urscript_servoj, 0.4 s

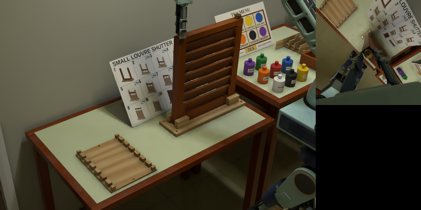R joints -36 33 -18 63 9 86 134, 542 249 454, 0 -1 -100, 91 -41 0, 38. Torso joints 387. Base. Camera -685 1302 1169, 66 -51 -55, -61 -80 1
servoj([-0.6346, 0.5693, -0.3119, 1.1020, 0.1595, 1.4976, 2.3449])
rq_move(185)
set_torso([0.387])
set_base([0.000, 0.000, 0.0000])

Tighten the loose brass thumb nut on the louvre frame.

servoj([-0.6327, 0.5693, -0.3120, 1.0825, 0.1591, 1.5167, 2.3455])
rq_move(181)
set_base([0.000, 0.000, -0.0001])
